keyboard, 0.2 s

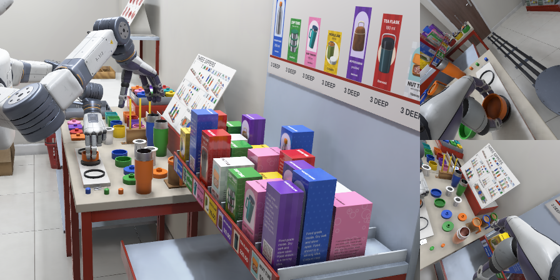R -189 307 1336, 0 100 0, 59 0 81, 96, tips 15 -12 123, 21 106 124, 4 106 125, -13 107 122, -28 104 102. L -394 568 1627, 0 100 0, -32 0 95, 52, tips 15 -12 124, 24 -79 125, 6 -79 125, -10 -43 56, -22 -42 51. Base. Camera 1471, 1 29 96, 100 -5 0

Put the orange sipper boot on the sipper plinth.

L> f4 x15
